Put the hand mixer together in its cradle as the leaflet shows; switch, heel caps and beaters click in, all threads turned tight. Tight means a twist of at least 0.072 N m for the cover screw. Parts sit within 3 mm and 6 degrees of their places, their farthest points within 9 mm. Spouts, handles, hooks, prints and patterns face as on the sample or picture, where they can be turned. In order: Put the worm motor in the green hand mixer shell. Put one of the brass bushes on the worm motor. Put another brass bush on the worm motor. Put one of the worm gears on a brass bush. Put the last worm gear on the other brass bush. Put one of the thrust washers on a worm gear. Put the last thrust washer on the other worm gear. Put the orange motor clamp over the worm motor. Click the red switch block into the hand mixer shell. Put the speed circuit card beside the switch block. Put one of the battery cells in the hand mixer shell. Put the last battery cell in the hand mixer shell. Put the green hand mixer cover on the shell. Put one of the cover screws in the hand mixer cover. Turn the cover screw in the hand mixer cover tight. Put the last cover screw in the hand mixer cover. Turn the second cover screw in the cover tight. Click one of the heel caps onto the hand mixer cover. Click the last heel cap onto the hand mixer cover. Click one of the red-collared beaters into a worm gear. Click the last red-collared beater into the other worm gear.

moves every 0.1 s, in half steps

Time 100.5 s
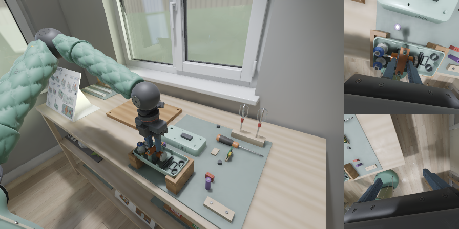C532 R580562284500600500575500434110e550517161 L478611366500600500580500440031e375523432

hold
L496496498
hold
hold
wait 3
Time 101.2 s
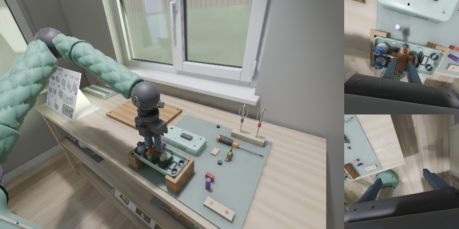C532 R580562284500600500575500434110e550517161 L478611366500600500580500440029e375522432

L498486499501500498514
L504474497
L525466490500502500500e529484488
L550470481500504500500e558482483
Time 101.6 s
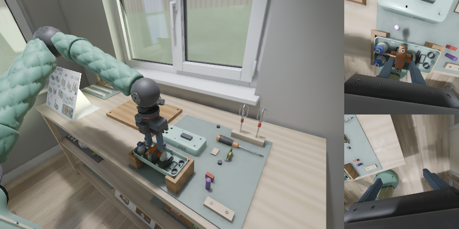C532 R580562284500600500575500434110e550517161 L480607366501600500580500440043e377520431

L575490471500506500500e591490479
L591512466500506500500e610506482
L597526464500506500500e619514478
L597528464500506500500e618520475
